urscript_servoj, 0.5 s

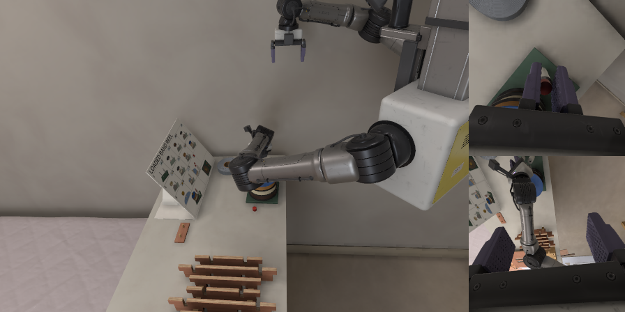R joints 114 7 -85 66 -68 103 -75, 546 29 574, 0 7 -100, -66 -75 -5, 94. L joints 65 29 -85 82 48 -59 -131, 646 136 128, 47 -11 -87, -22 -98 0, 17. Torso joints 453. Base. Camera -307 816 987, 70 -41 -59, -57 -81 -12
servoj([1.9936, 0.1158, -1.4905, 1.1566, -1.1920, 1.7923, -1.3096]) # right
rq_move(0) # right
servoj([1.1379, 0.5141, -1.4907, 1.4266, 0.8344, -1.0218, -2.2937]) # left
rq_move(209) # left
set_torso([0.453])
set_base([0.000, 0.000, 0.0000])

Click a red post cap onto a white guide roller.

servoj([1.1256, 0.5095, -1.4939, 1.4119, 0.8254, -1.0072, -2.2951]) # left
rq_move(237) # left
